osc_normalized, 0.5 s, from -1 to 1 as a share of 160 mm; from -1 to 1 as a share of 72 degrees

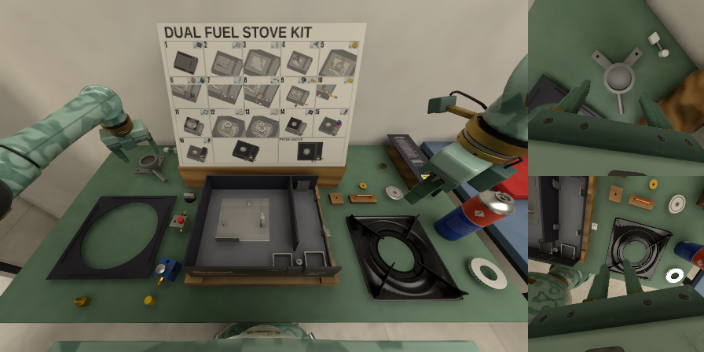R 353 -291 257, 6 5 -100, 46 -89 -1, 24. L 617 416 108, 16 10 -98, 49 -87 -1, 84. Base. Head 0 50. Camera 153 0 546, 64 0 -77, 0 -100 0

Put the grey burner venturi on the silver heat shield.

[-0.083, -0.725, 0.003, -0.025, 0.042, -0.085, 0.56, 0.010, 0.002, -0.002, 0.000, -0.002, 0.002, -0.53, 0.000, 0.000, 0.000, 0.000, 0.000]
